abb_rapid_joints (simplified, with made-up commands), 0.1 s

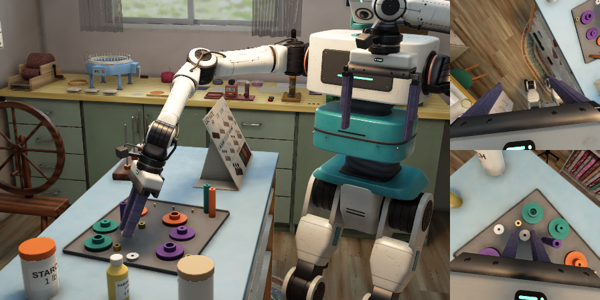R joints 91 33 -122 59 -94 52 64, 665 -364 800, 33 -20 -92, -51 -86 0, 29. L joints 122 39 -96 102 -62 99 -116, 410 161 1101, 0 0 -100, 0 -100 0, 128. Torso joints 347. Base. Camera 1489 536 1419, -77 -55 -32, -59 81 1
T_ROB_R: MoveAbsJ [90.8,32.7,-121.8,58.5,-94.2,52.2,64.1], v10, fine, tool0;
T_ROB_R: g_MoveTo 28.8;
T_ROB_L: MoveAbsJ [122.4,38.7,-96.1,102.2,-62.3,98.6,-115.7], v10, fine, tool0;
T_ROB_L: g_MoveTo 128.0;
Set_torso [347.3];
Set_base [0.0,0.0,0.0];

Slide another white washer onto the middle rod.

T_ROB_R: MoveAbsJ [96.7,36.4,-121.1,64.6,-93.9,57.4,65.0], v300, fine, tool0;
T_ROB_R: g_MoveTo 0.1;
